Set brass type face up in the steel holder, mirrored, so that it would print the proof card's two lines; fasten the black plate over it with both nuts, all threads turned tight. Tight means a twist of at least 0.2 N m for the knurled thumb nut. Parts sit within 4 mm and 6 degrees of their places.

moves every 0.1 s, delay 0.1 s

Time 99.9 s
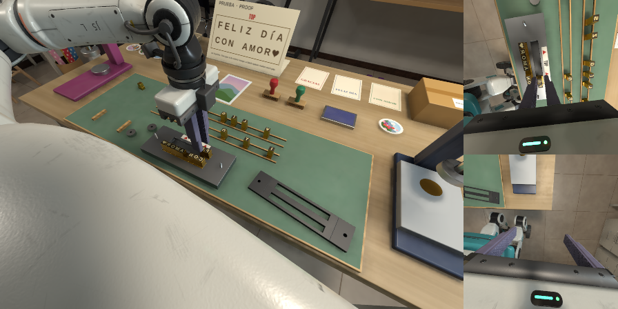C553 R598544226500600500582500443128e611511161 L483595327501600500547500589019e407535329 E535553

L533498533e533492515
L535500535
L534500534
L530502530
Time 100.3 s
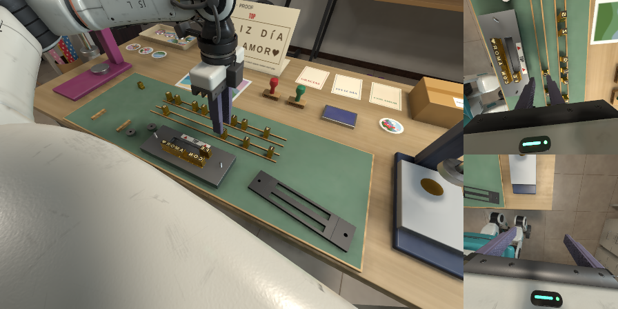C553 R599543226500600500582500443128e611511161 L498593343500600499547501588030e425531337 E535553

L525504525501500500500
L517507518
L510508511
L504506505
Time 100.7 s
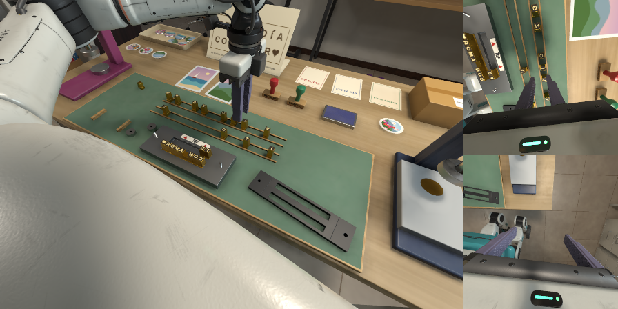C553 R599543226500600500582500443128e611511161 L507595353500600499547501589030e434532339 E535553

hold
hold
hold
L500508500
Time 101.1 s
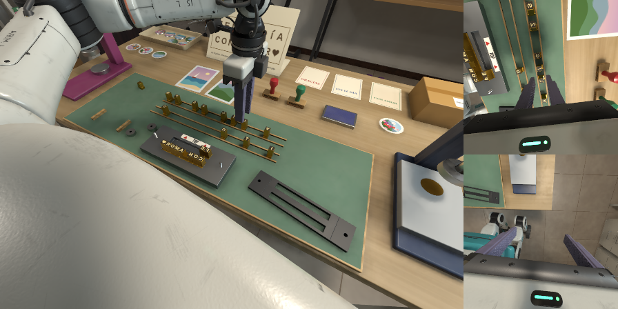C553 R599543226500600500582500443128e611511161 L508596353500600500547500588030e434532339 E535553

L500515500
L500518500
L500515500
L500508500
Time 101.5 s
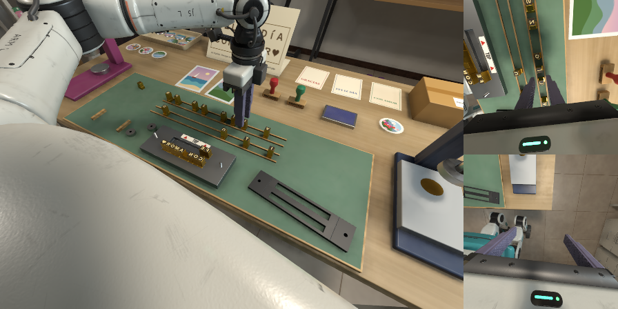C553 R599543226500600500582500443128e611511161 L508601353500600500547500589030e434534339 E535553

hold
hold
L500500499500500500477
hold
L500500500
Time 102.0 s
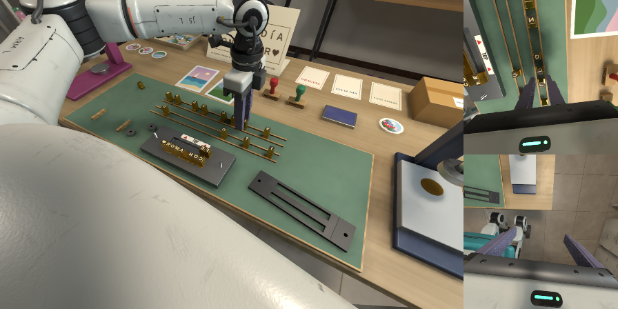C553 R599543226500600500582500443128e611511161 L508603353500600500547500589030e434535339 E535553

hold
hold
hold
L500499500
L500494500
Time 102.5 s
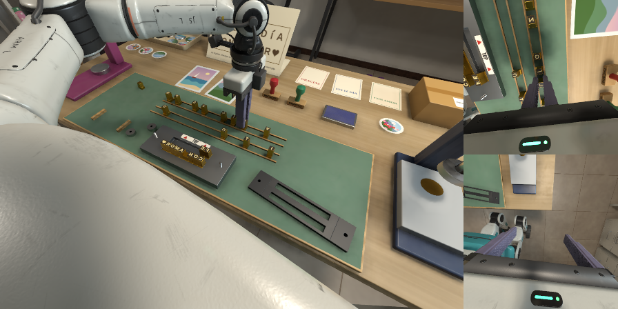C553 R599543226500600500582500443128e611511161 L508603353500600500547500589013e434535339 E535553

L500487500
L500479500
L499474499
L492475493e491487497
